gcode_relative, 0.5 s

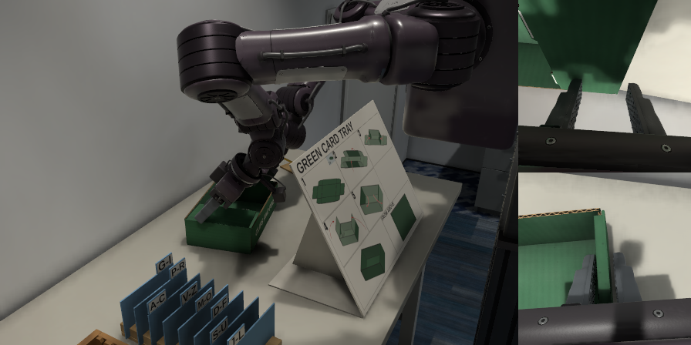R 544 -37 32, 61 12 -78, 19 -98 0, 17. L 504 164 83, 64 13 -76, -20 98 0, 45. Base. Camera -31 957 614, 41 -81 -42, -89 -45 -1

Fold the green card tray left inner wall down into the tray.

T2 G91 G1 X0.1 Y-2.3 Z-28.6 A0.0 B0.0 C0.0 S45.3
